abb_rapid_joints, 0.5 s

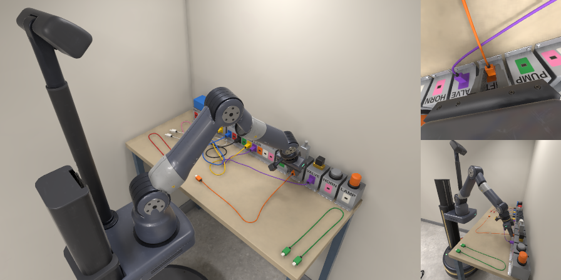R joints 17 51 75 16 31 -32, 650 -152 53, 42 1 -91, -4 100 -1, 23. Torso joints 517. Base. Camera -222 -645 939, 52 61 -60, 75 -66 -3
MoveAbsJ [17.4,50.7,74.9,15.5,31.4,-31.6], vmax, fine, tool0;
g_MoveTo 22.7;
Set_torso [516.8];
Set_base [0.0,0.0,0.0];

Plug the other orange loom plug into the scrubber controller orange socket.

MoveAbsJ [17.8,46.7,78.3,17.3,32.8,-35.9], vmax, fine, tool0;
Set_base [0.1,-0.1,0.0];
